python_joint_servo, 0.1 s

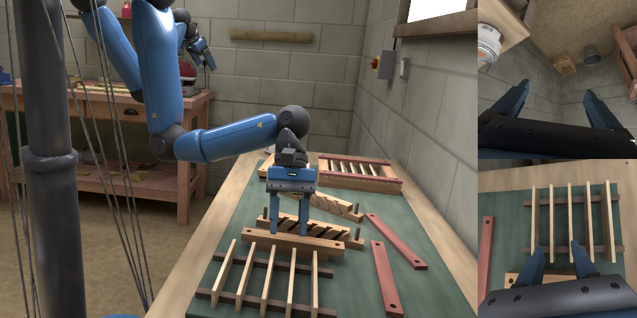R joints 62 1 112 -28 -101 -119, 170 -604 1035, -33 -36 -87, -75 66 0, 47. L joints 11 27 125 0 -113 -11, 591 312 1287, 62 12 -78, -4 99 12, 94. Torso joints 838. Base. Camera -356 -1059 1388, 62 73 -30, 77 -63 6
right.servo_j([1.086, 0.012, 1.963, -0.483, -1.759, -2.078])
right.gripper.move(0.047)
left.servo_j([0.188, 0.479, 2.180, 0.001, -1.980, -0.188])
left.gripper.move(0.094)
torso.move(0.838)
base.move(0.000, 0.000, 0.000)

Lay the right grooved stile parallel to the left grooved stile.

right.servo_j([1.066, 0.059, 1.919, -0.475, -1.853, -1.919])
left.servo_j([0.188, 0.479, 2.181, 0.001, -1.981, -0.188])
